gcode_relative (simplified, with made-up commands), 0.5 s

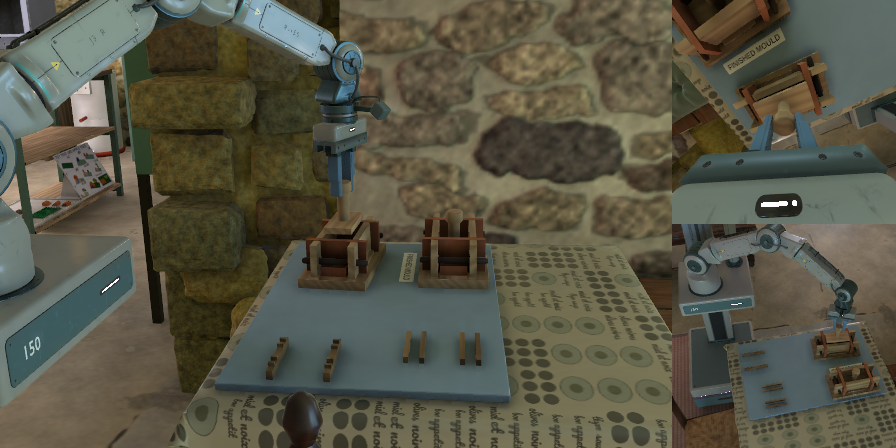R 422 572 900, 0 0 -100, -37 -93 0, 30. Camera 652 -784 1249, -17 94 -29, 99 17 -3

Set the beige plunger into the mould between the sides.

G91 G1 X-0.1 Y0.9 Z-32.5 A0.0 B0.3 C0.0 S0.0
